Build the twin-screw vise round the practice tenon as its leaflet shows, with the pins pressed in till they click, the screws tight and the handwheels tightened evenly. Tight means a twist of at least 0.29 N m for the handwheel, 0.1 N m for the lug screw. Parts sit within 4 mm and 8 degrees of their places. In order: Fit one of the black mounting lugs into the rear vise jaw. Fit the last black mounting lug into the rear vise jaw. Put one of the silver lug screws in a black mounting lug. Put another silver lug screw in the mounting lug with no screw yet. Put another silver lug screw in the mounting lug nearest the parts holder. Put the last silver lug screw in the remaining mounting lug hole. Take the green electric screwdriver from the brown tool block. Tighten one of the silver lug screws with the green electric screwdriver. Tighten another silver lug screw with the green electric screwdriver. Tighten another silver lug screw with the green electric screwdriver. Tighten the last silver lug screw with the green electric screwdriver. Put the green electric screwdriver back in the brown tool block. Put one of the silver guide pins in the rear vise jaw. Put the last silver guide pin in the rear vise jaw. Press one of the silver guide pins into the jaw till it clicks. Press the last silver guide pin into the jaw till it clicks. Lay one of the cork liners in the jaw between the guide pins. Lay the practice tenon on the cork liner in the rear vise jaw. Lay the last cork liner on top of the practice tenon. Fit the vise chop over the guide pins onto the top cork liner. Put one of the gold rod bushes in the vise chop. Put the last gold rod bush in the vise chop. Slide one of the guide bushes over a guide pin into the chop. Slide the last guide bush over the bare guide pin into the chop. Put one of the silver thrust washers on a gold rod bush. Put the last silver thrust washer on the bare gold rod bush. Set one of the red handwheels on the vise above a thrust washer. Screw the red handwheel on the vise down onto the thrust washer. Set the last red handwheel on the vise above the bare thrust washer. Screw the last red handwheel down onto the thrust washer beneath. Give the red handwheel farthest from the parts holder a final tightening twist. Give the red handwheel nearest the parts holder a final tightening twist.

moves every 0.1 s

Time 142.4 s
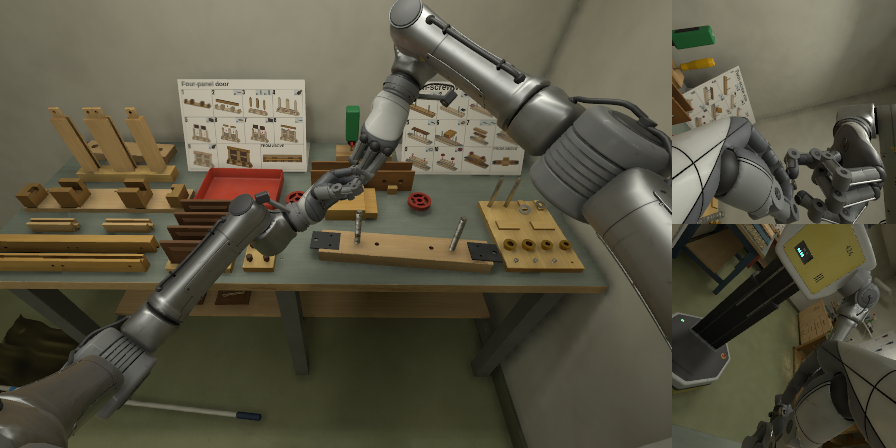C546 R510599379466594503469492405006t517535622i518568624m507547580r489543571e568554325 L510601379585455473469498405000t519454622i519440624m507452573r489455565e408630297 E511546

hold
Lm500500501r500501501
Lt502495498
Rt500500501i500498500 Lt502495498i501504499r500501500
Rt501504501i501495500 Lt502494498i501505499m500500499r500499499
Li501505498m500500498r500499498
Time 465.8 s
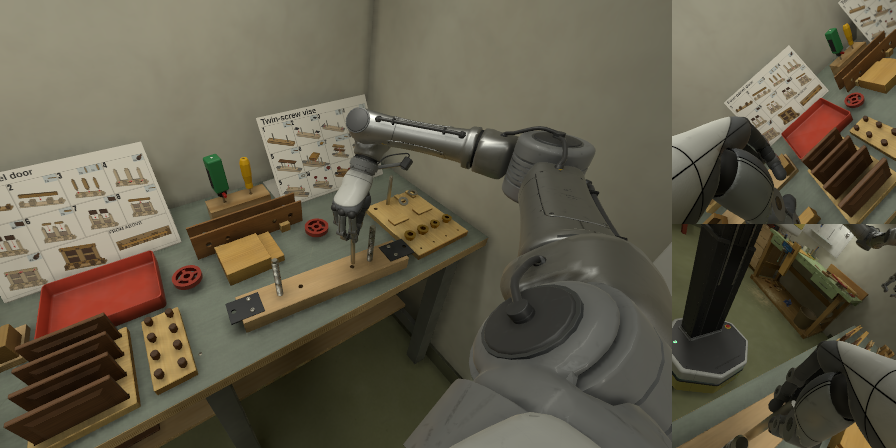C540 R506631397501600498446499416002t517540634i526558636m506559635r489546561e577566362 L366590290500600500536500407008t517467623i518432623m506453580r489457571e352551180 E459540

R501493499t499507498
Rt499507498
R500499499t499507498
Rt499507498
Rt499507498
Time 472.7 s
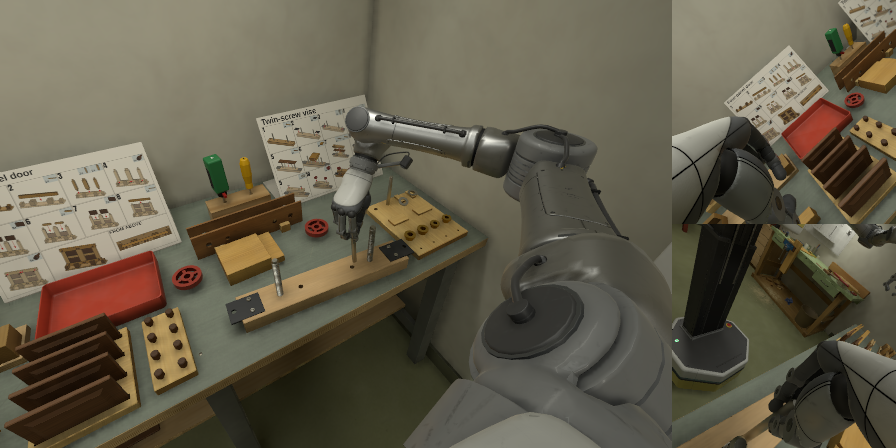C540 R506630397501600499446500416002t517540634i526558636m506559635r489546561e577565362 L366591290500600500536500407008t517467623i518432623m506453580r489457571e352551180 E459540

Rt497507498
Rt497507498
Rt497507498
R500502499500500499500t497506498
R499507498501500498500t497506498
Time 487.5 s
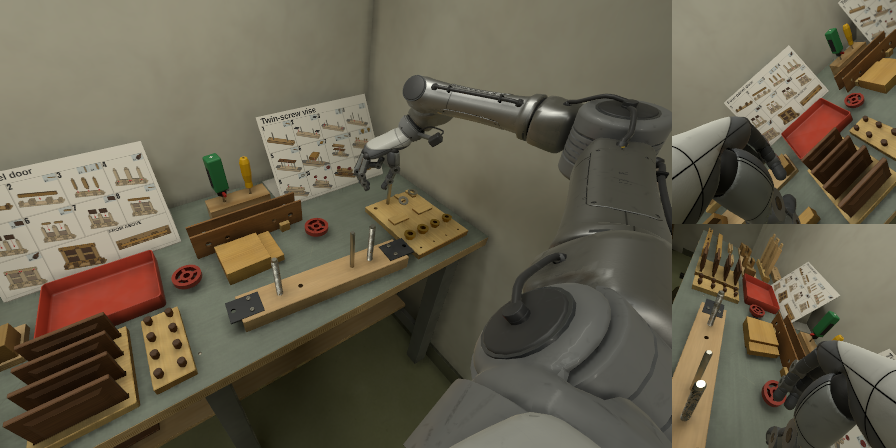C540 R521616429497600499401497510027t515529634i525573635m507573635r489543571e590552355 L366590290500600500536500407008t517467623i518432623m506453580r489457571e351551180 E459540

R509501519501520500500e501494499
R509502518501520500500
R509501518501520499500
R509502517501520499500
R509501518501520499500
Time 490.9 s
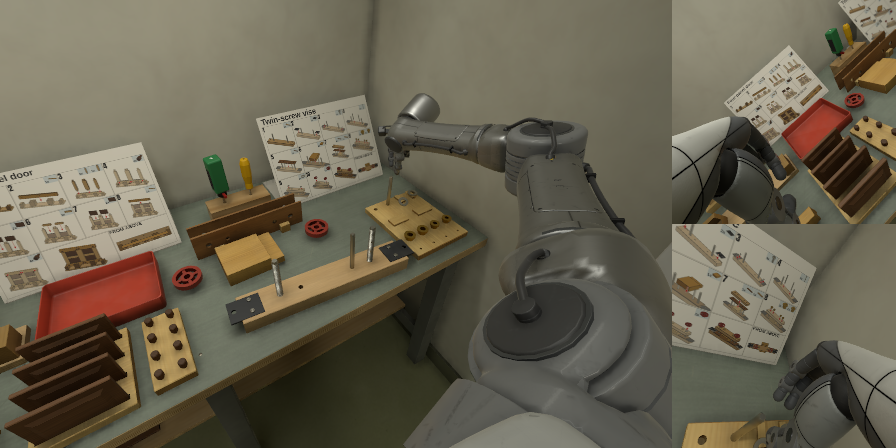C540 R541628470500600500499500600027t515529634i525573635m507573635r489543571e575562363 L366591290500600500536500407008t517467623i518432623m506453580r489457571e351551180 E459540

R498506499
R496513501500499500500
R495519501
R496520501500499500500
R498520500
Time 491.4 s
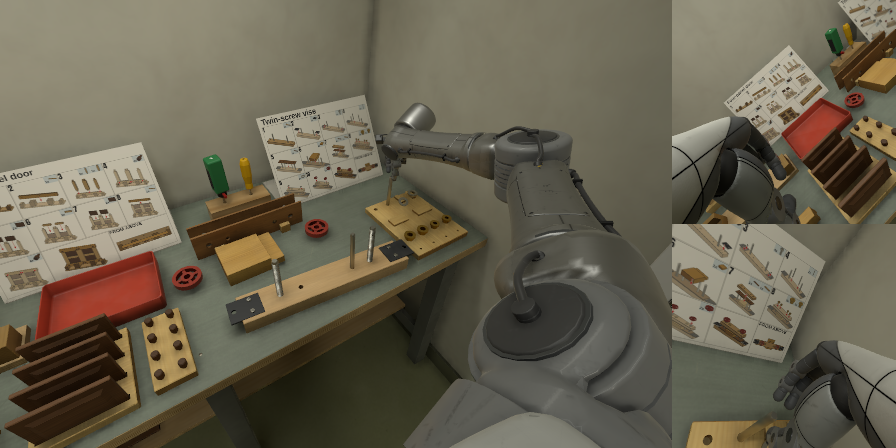C540 R540635471500600500498500600027t515529634i525573635m507573635r489543571e572567364 L366591290500600500536500407008t517467623i518432623m506453580r489457571e352552180 E459540

R499518499
R499515498
R499512498
R500507498
hold
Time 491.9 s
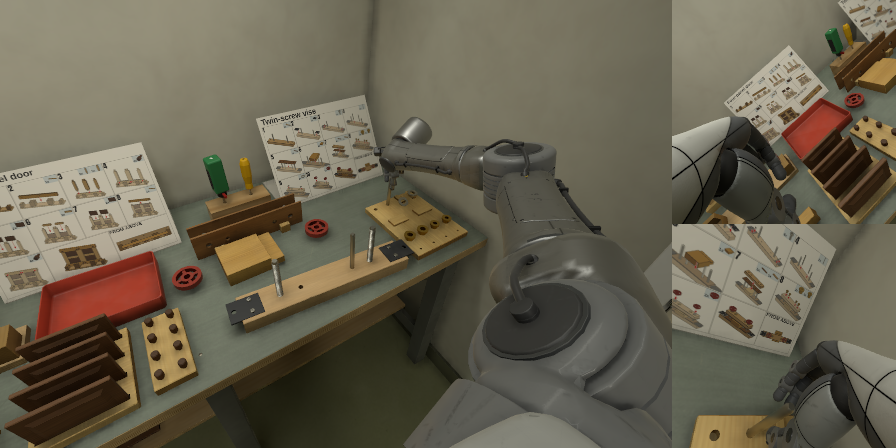C540 R539643471500600500497500600027t515529634i525573635m507573635r489543571e569572364 L366591290500600500536500407008t517467623i518432623m506453580r489457571e352551180 E459540

hold
hold
Rt500503500i500497500m500497500
Rt501504500i500495500m500495500
Rt501504500
Rt501504500i500495500m500495500
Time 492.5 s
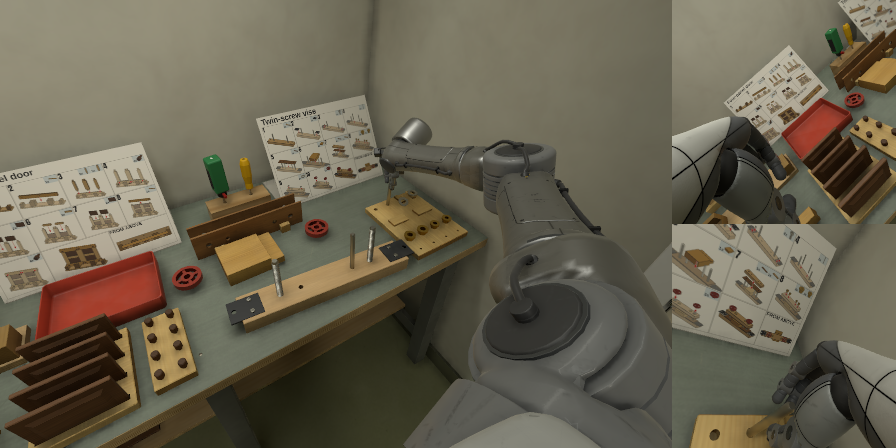C540 R539643471500600500497500600021t515532634i526569635m507569635r489543571e569572364 L366591290500600500536500407008t517467623i518432623m506453580r489457571e352552180 E459540

Ri500495500m500495500
Rt500503500i500495500m500495500
Rt500503500i500495500m500495500
Rt500503500i500495500m500495500
Rt501503500i500495500m500495500
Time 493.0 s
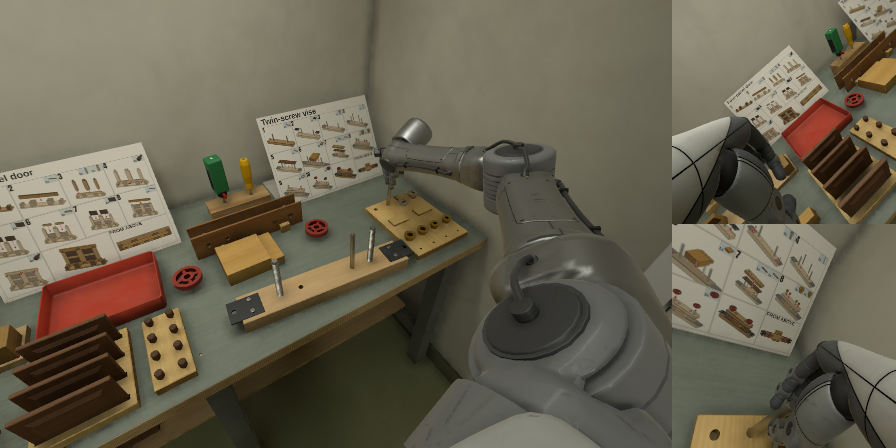C540 R539643471500600500497500600009t516536634i526562636m507562635r489543571e569572364 L366591290500600500536500407008t517467623i518432623m506453580r489457571e352552180 E459540

Rt501503500i500495500m500495500
Rt500499500i500496500m500497500
Rt500504499i499498499m499499499
Rt501508497i499498498m499498498r500500497
Rt501509498
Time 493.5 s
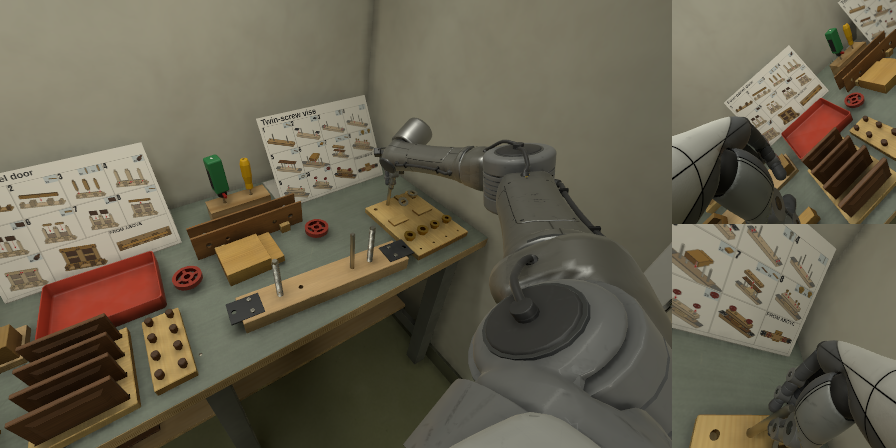C540 R539643471500600500497500600004t516537634i526559636m507558635r489543570e569572364 L366591290500600500536500407008t517467623i518432623m506453580r489457571e352552180 E459540

Rt501508498i499496499m500497499r500500497
Rt500507499i499495499r500500497
Rt500506499r500500497
Rt500507498r500500497
hold
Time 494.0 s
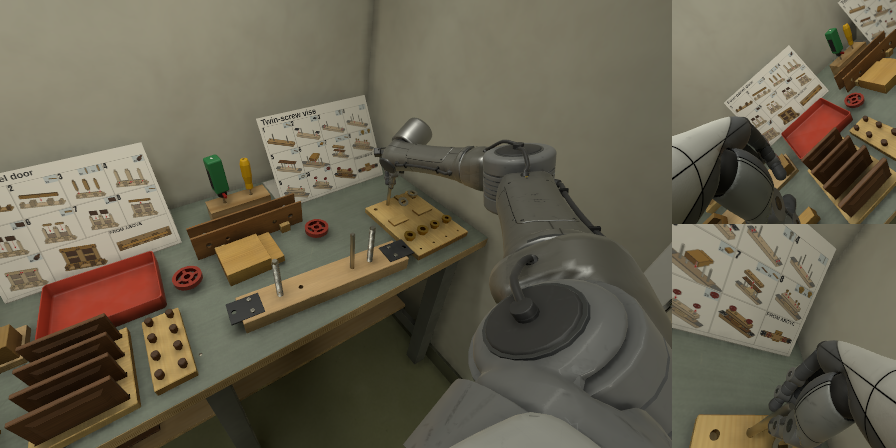C540 R539643471500600500497500600003t517539634i526559636m507558635r489543565e569572364 L366591290500600500536500407008t517467623i518432623m506453580r489457571e352551180 E459540

R500494499t500507498r500501498
R500487499
R500480498
R500476497t500507498r500501499
R501471498t500507498
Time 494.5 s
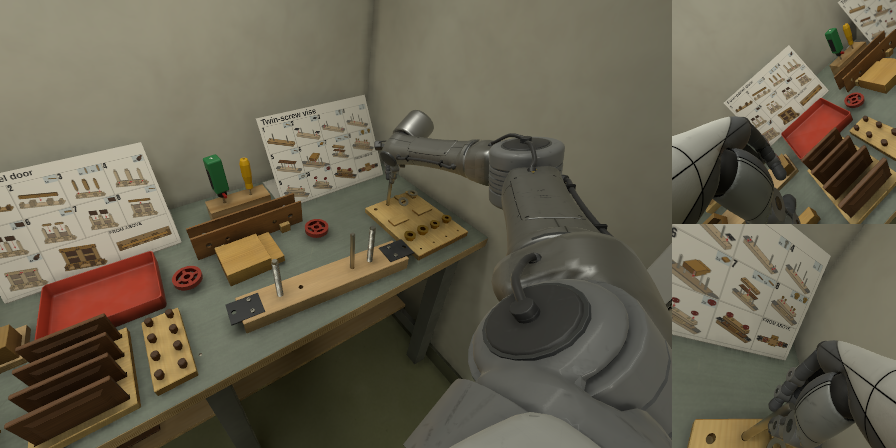C540 R539638471500600500497500600003t517539634i526559636m507558635r489544563e571568363 L366591290500600500536500407008t517467623i518432623m506453580r489457571e352551180 E459540

R500466498t500507498r500501499
R499458497t500507498
R496451493t500507498e508475498
R491451486500496500500t500507498i499495498e512472496
R485459476500489500500t500507498
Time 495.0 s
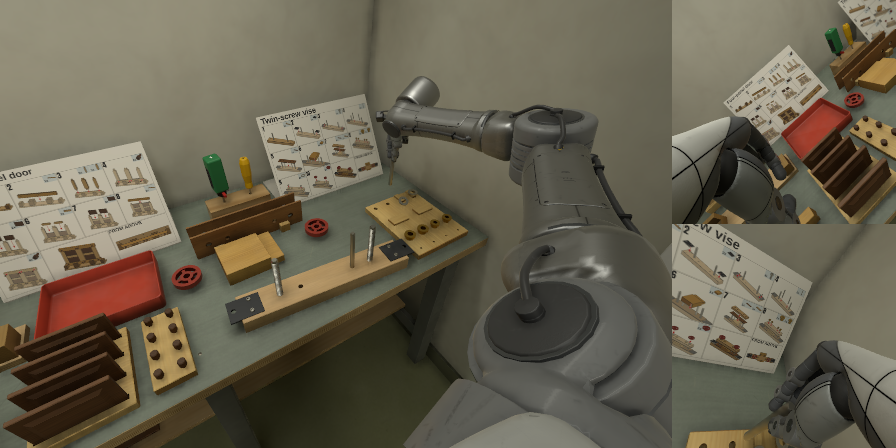C540 R538616469500600501496499600003t517539634i526559636m507558635r489545562e577556362 L366590290500600500536500407008t517467623i518432623m506453580r489457571e352551180 E459540

R479470468499484500500t500507498
R474479462499481501500t500507498
R471483459499480501500t500507498
R470484457499480500500t500507498
R470484456499480500500t499507498
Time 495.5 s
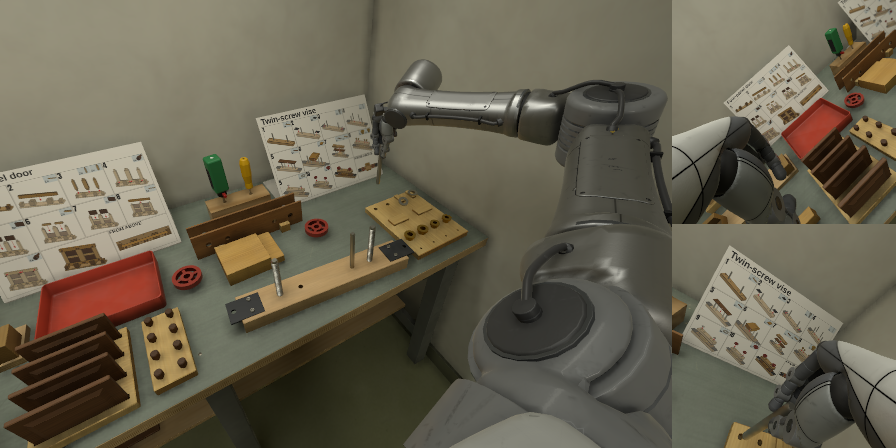C540 R525605451501600501465500594003t517539634i526559636m507558635r489545562e587546356 L366590290500600500536500407008t517467623i518432623m506453580r489457571e351551180 E459540

R470484456499480501500t499507498
R470485456499480501500t499507498
R470485456499480501500t499507498
R470484457499480500500t499507498
R470484457499480500500t499507498
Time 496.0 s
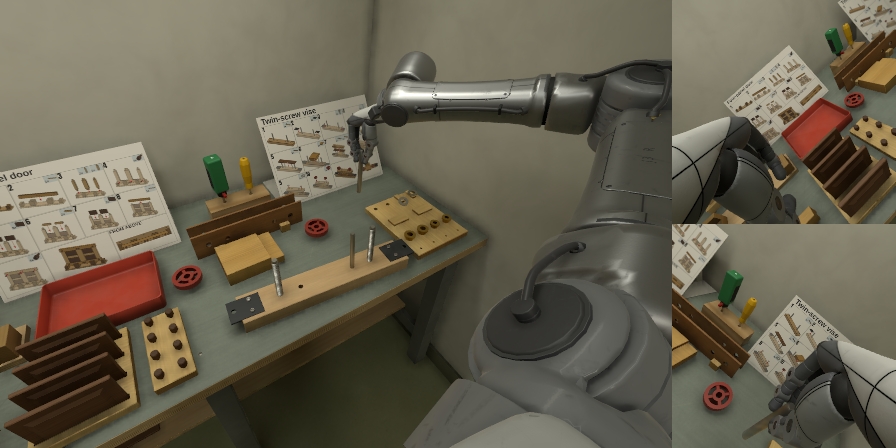C540 R511599432500600501438499579003t517539634i526559636m507558635r489545562e593539351 L366590290500600500536500407008t517467623i518432623m506453580r489457571e351551180 E459540

R469487457499480501500t499507498e499491499
R469489457499480501500t499507498
R470491457499480501500t499507498
R470495457499480500500t499507498
R470498457499480500500t499507498
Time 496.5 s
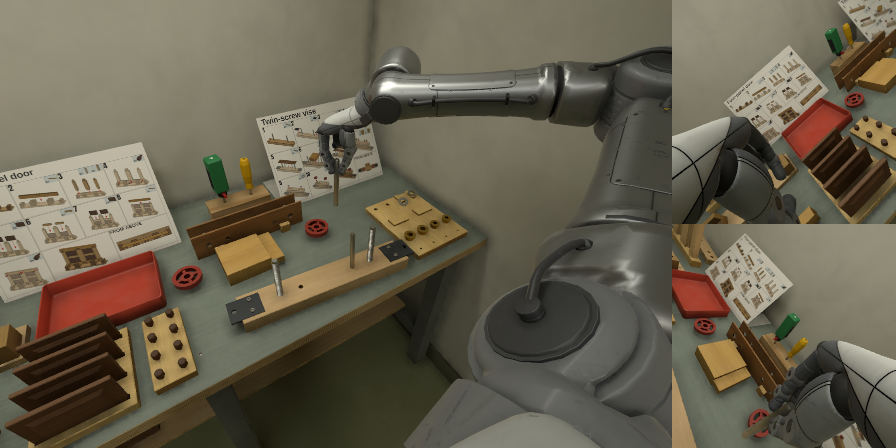C540 R495594409500600501414500550003t517539634i526559636m507558635r489545562e593536351 L366591290500600500536500407008t517467623i518432623m506453580r489457571e352551180 E459540

R470499457499480500500t499507498
R469499457499480501500t499507498
R469499457499480501500t499507498
R471503459500480501500t499507498
R475510464500482500500t499507498
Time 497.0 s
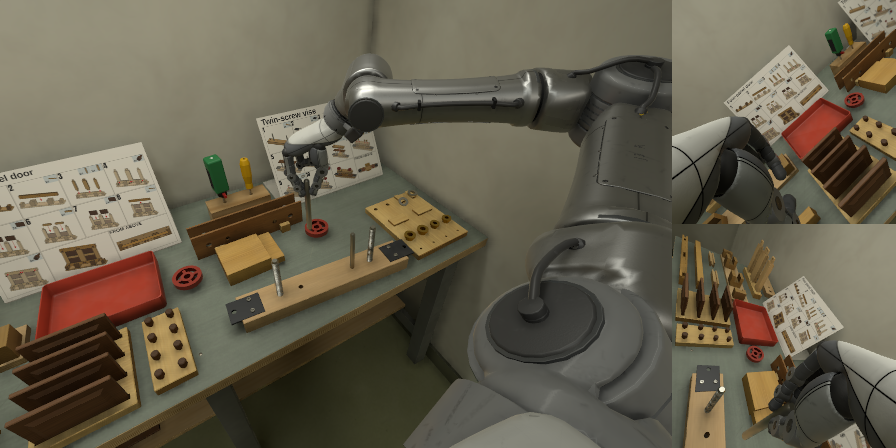C540 R481594390500600500402500521003t517539634i526559636m507558635r489545562e588540355 L366591290500600500536500407008t517467623i518432623m506453580r489457571e352551180 E459540

R481524473499487500500t499507498
R489539484499493500500t499507498
R496548493t499507498e493521506
R500547497t499507498e496521504
R501540498t499507498
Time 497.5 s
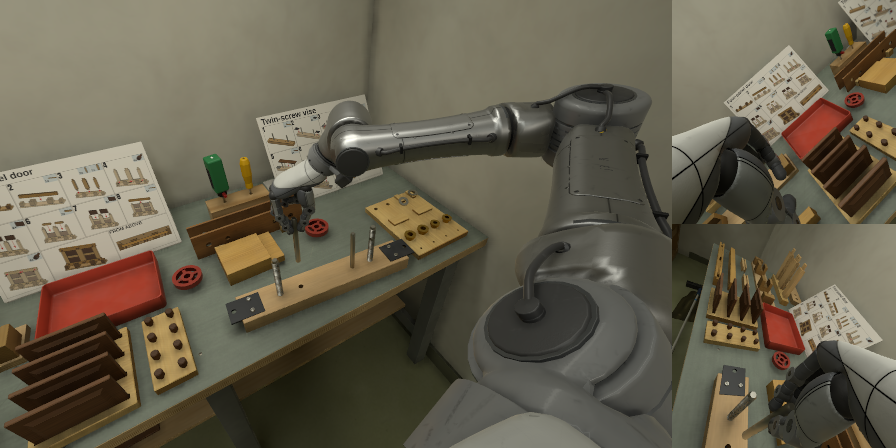C540 R474613381500600500400500505003t517539634i526559636m507558635r489545562e584549359 L366591290500600500536500407008t517467623i518432623m506453580r489457571e352551180 E459540

R501534498t499507498
R500527499t499507498
R500520499t499507498
R500512499t499507498
R501505499t499507498
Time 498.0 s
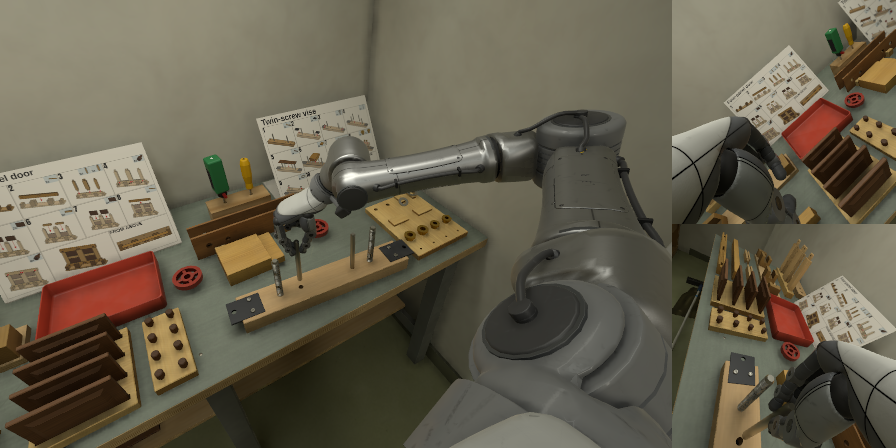C540 R474626380500600500400500506003t517539634i526559636m507558635r489545562e583557359 L366591290500600500536500407008t517467623i518432623m506453580r489457571e352552180 E459540

R501500499t499507498
Rt498507498
Rt498507498
Rt498507498
Rt498507498
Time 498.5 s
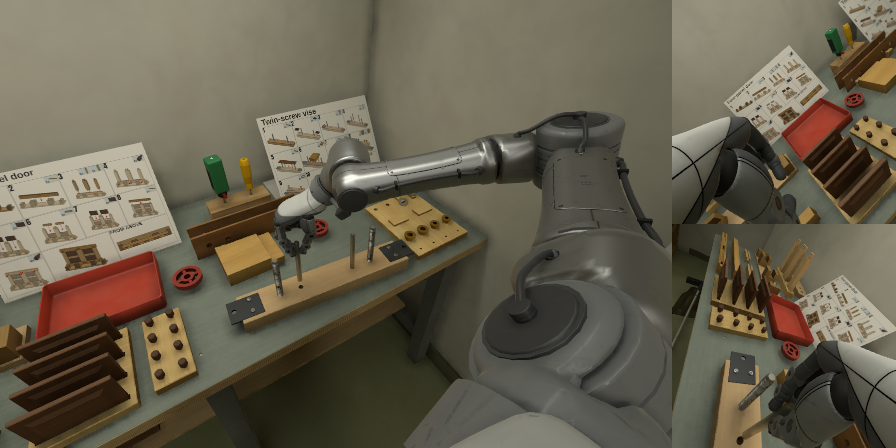C540 R474627381500600500400500506003t517539634i526559636m507558635r489545562e583557359 L366591290500600500536500407008t517467623i518432623m506453580r489457571e352552180 E459540

R500499500t498507498
Rt498507498
R501499499t498507498
Rt498507498
Rt498507498
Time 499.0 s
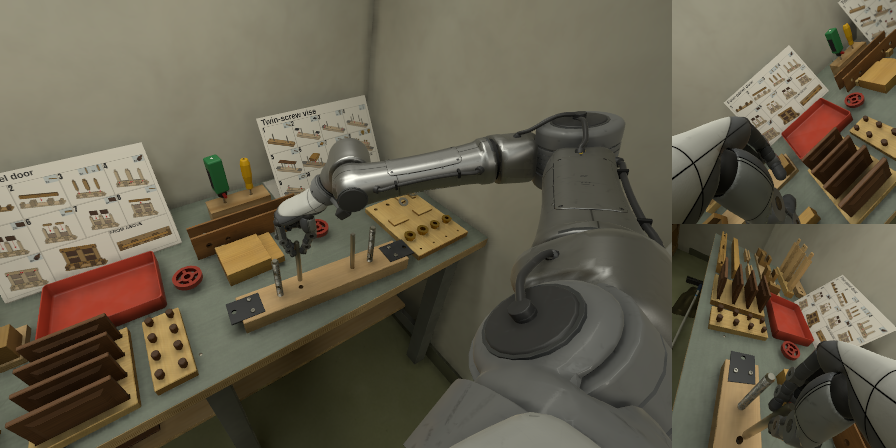C540 R475627381500600500400500506003t517539634i526559636m507558635r489545562e583557359 L366591290500600500536500407008t517467623i518432623m506453580r489457571e352552180 E459540

R500500499t498507498
R500504499t498507498
R500509499501500500500t498507498
R500511499501500499500t498507498
R500510499t498507498
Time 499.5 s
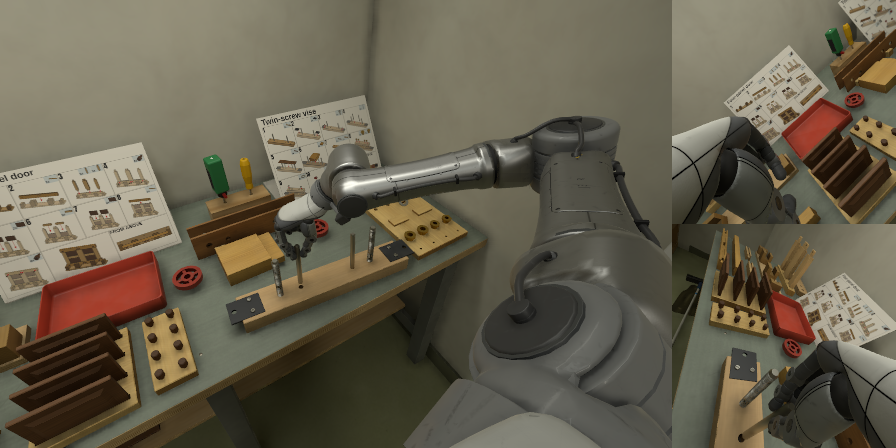C540 R475630381500600501400500506003t517539634i526559636m507558635r489545562e582560360 L366591290500600500536500407008t517467623i518432623m506453580r489457571e352552180 E459540

R499505499t498507498
R500501498t498507498
Rt498507498
Rt498507498
R500499499t498507498
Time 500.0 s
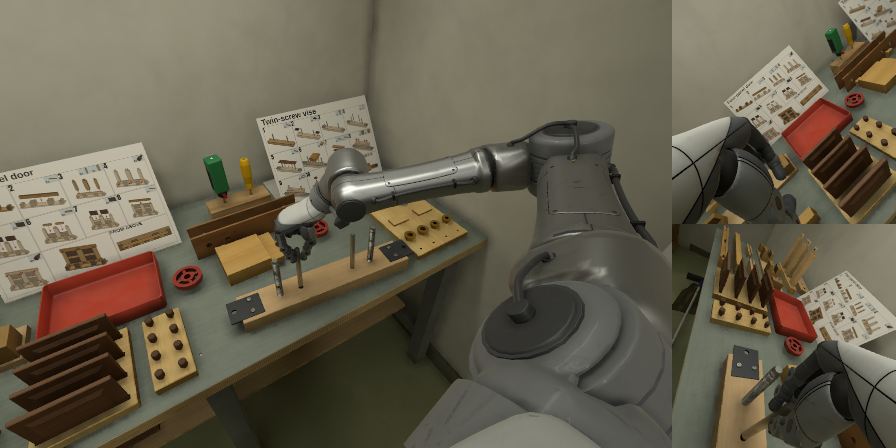C540 R474632381501600501400501506003t517539634i526559636m507558635r489545562e582561360 L366591290500600500536500407008t517467623i518432623m506453580r489457571e352552180 E459540

R501501499t498507498
R501502499t498507498
R501503499t498507498
R501502499t498507498
R501501499t498507498
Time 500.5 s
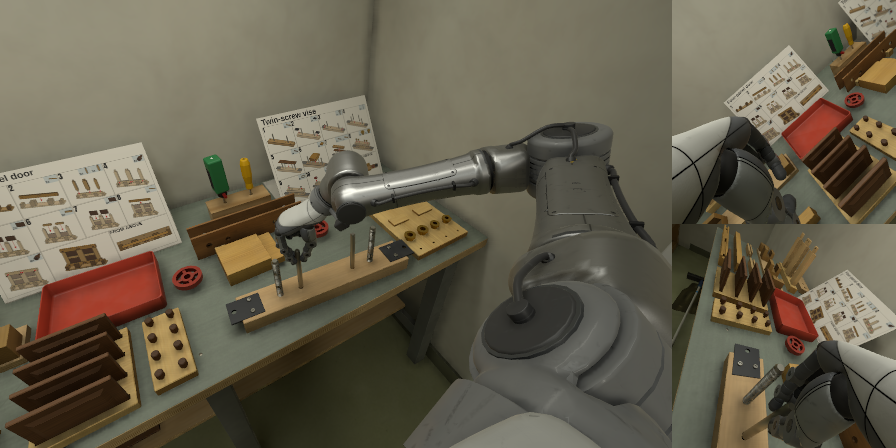C540 R474634381501600501400501506003t517539634i526559636m507558635r489545562e582561360 L366591290500600500536500407008t517467623i518432623m506453580r489457571e352552180 E459540

R501501499t498507498
Rt498507498
R500501499t498507498
R500501499t498507498
R500502499t498507498
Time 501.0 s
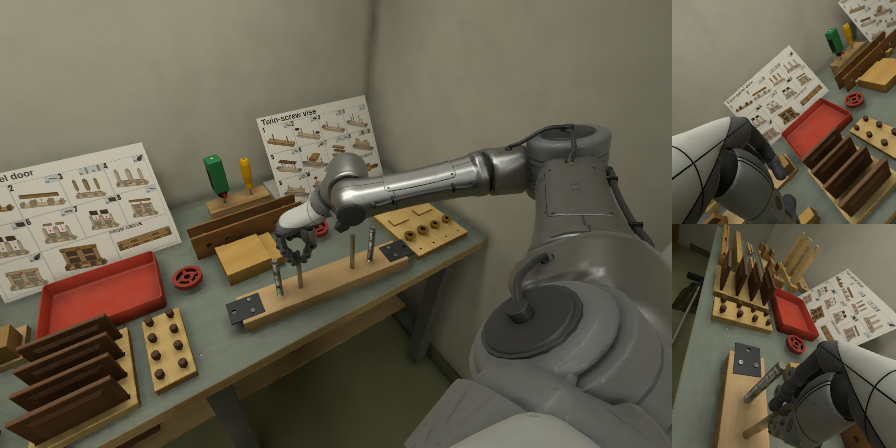C540 R474635381501600501400501506003t517539634i526559636m507558635r489545562e582562360 L366591290500600500536500407008t517467623i518432623m506453580r489457571e352552180 E459540

R501502499t498507498
Rt498507498
R501501499t498507498
R500501499t498507498
Rt498507498
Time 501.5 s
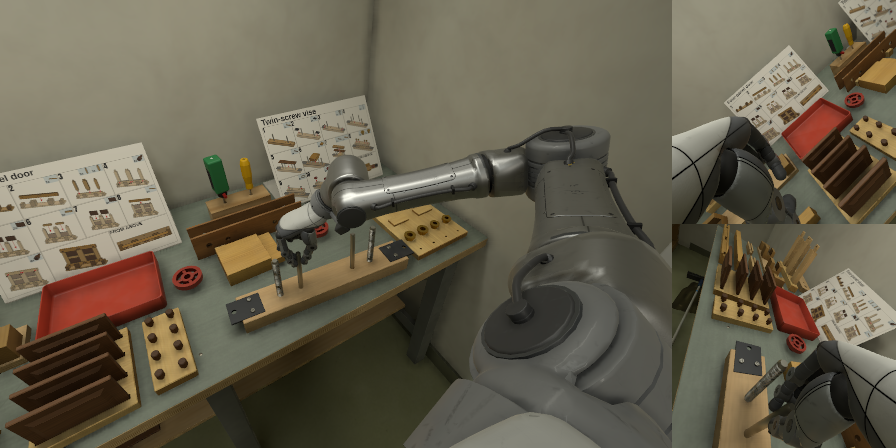C540 R475636381501600501400501506003t517539634i526558636m507558635r489545562e582563360 L366591290500600500536500407008t517467623i518432623m506453580r489457571e352552180 E459540

Rt498507498
Rt498507498
Rt498507498
Rt498505498i499496499m500498499
Rt499502500i500499500m500499500
Rt500499500i500501500m500501500
hold
Rt500499500i500501500m500501500
Ri500501500m500502500
Rt500497500i500503500m500504500
Rt499494500i500509500m500510500r500499503
Ri500508500m500508500r500499505
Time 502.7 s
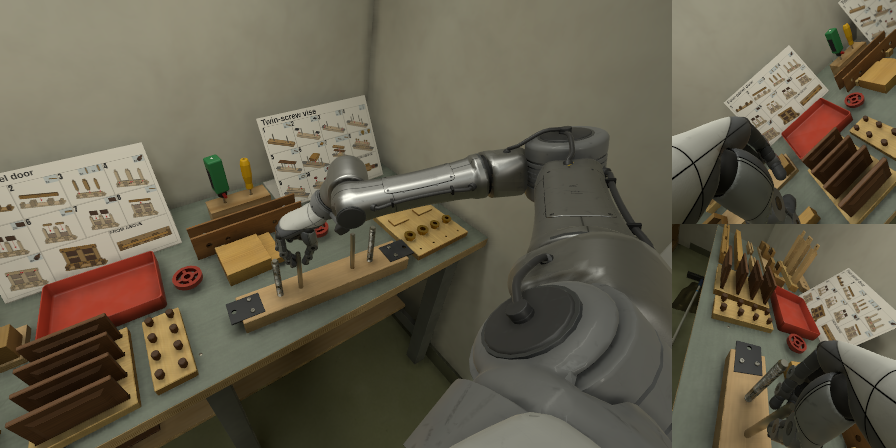C540 R475636381501600501400501506012t516534635i526563636m507563635r489545563e582563360 L366591290500600500536500407008t517467623i518432623m506453580r489457571e352552180 E459540

Rt500498500r500499506
Rt500501500r500499506
hold
hold
Rr500500501
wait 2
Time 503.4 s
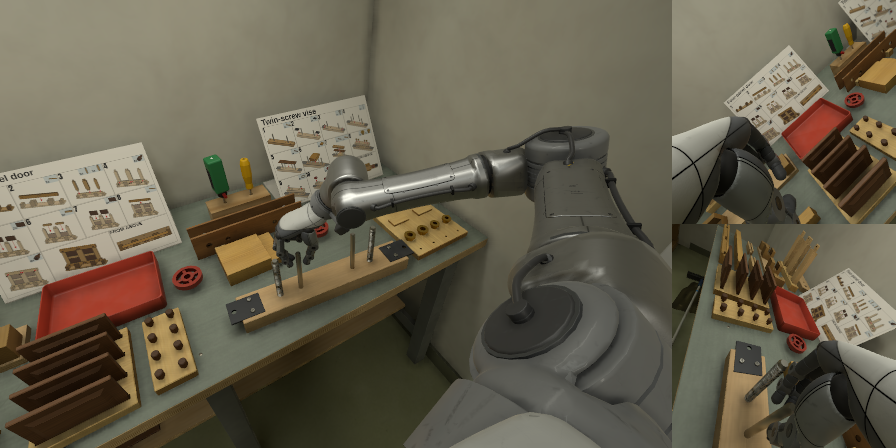C540 R475636381501600501400501506019t516533635i526569636m507568635r489543571e582563360 L366591290500600500536500407008t517467623i518432623m506453580r489457571e352552180 E459540

R501493499
R501486499
R500480499
R500479499
R500482498
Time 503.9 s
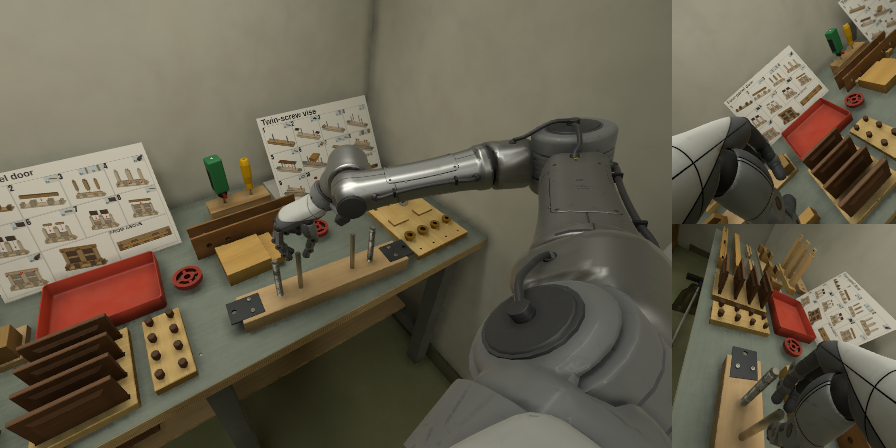C540 R475630381501600501400501506019t516533635i526569636m507568635r489543571e582559360 L366591290500600500536500407008t517467623i518432623m506453580r489457571e352552180 E459540

R500486499
R501492499
hold
hold
hold
R500499499t500503500i500505501m500501500
